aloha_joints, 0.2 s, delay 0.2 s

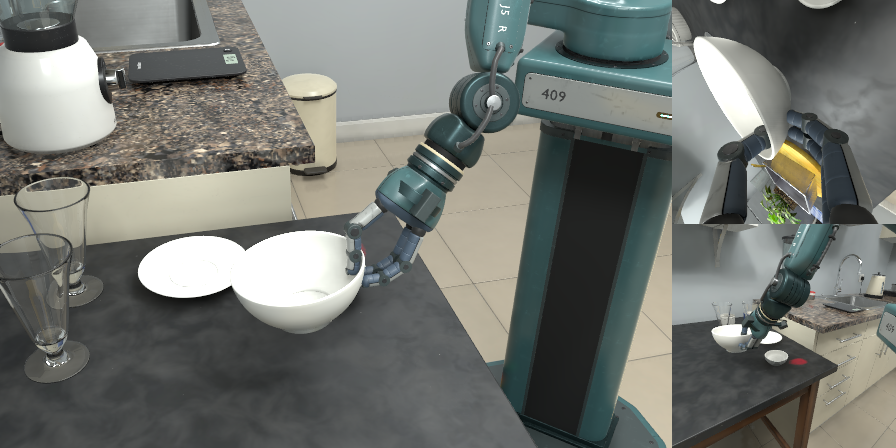R joints 97 -110 55 103 -110 29 -13, 493 -141 115, 57 -33 -75, -46 63 -63, 3, tips 0 -8 121, 10 8 122, -10 10 123. Torso joints 759. Camera 1064 180 565, -73 -45 -51, -53 85 0
[1.694, -1.919, 0.963, 1.796, -1.928, 0.504, -0.235, 0.02, 0.000, -0.008, 0.121, 0.010, 0.008, 0.122, -0.010, 0.010, 0.123, 0.759]

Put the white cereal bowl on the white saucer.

[1.694, -1.696, 0.967, 1.812, -1.978, 0.517, -0.192, 0.00, 0.000, 0.011, 0.109, 0.010, -0.008, 0.115, -0.010, -0.008, 0.114, 0.759]
